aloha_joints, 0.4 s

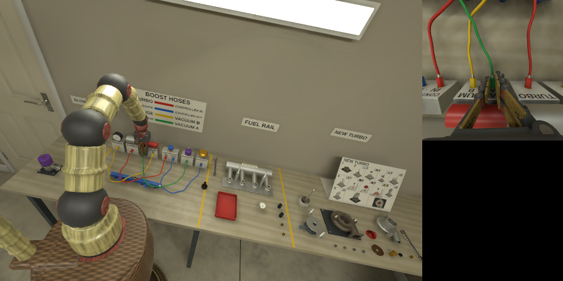R joints 3 33 43 69 -2 34 8, 654 -40 908, 0 -2 -100, 17 99 -2, 12. Torso joints 373. Base. Camera -298 -264 1867, 75 -16 -64, -8 -98 15
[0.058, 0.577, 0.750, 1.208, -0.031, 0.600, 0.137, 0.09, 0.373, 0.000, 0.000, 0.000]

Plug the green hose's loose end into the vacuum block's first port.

[0.061, 0.577, 0.748, 1.208, -0.020, 0.607, 0.125, 0.23, 0.373, 0.000, 0.000, 0.001]
